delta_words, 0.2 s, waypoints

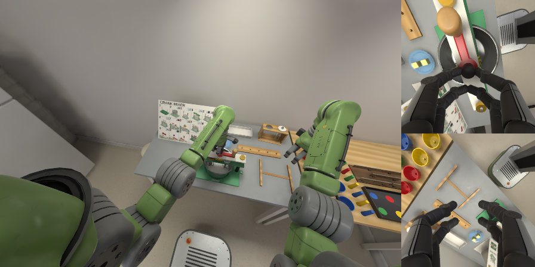R 428 526 324, -1 100 0, -85 0 -52, 39, tips 18 -28 147, 18 27 147, -18 27 147, -18 -27 147. L 95 623 425, 0 100 0, -50 0 -86, 18, tips 19 17 146, 18 -17 146, -18 -6 142, -18 6 142. Base. Camera 829, 0 75 66, 100 0 0

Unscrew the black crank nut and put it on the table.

R right 1 tipaway 0 open 1t500500500i500501500m500501500r500499500 L left 2 near 10 ccw 28 close 15t500483493i499523490m500511495r500489495 B500500500
